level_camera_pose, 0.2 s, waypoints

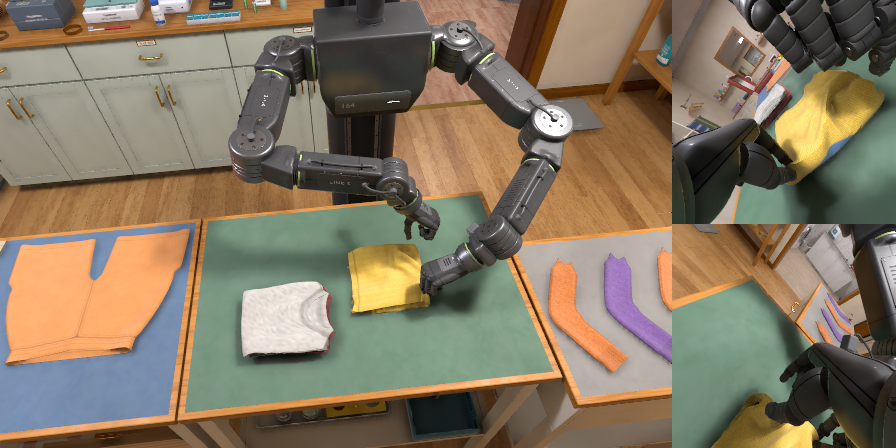R 163 824 647, -13 98 -12, 99 14 5, 18, tips 13 18 105, 13 61 105, 5 37 62, -8 34 55, -18 33 50. L 172 860 519, -19 97 -17, 97 21 11, 0, tips 11 -32 105, 14 -44 106, 5 -38 53, -9 -36 47, -18 -35 43. Base. Camera 1695, -3 77 64, 100 4 0
R541706412487598488599514505018t500500500i500500500m500500500r500500500l500500500 L543715380481597483597521511000t500500500i500500500m500500500r500500500l500500500 B500500500

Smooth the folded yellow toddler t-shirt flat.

Rm500500501 L544716380t504476489i504522489l501501500
